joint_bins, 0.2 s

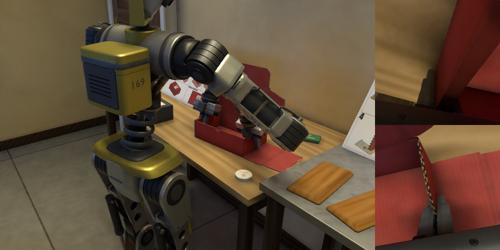R joints 33 40 -64 107 22 -76 66, 441 -170 826, 44 -3 -90, -7 -100 0, 2. L joints 80 11 -121 67 112 -72 45, 405 79 827, -38 3 -92, -7 -100 0, 10. Torso joints 485. Base. Camera -640 -742 1461, 69 59 -42, 65 -76 -1

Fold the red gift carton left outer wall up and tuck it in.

128 128 128 127 128 128 128 1 123 125 128 120 128 128 124 18 128 128 128 128
